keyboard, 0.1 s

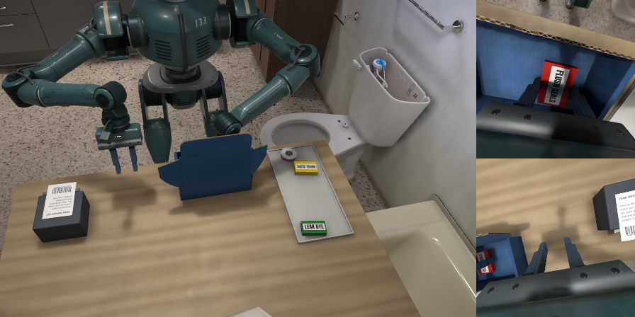R -279 780 633, 8 94 -34, -98 0 -21, 34. L 0 898 718, 1 100 0, 98 -1 22, 56. Base. Camera 924, 3 75 66, 100 -4 0

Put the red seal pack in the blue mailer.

L> f1 x5
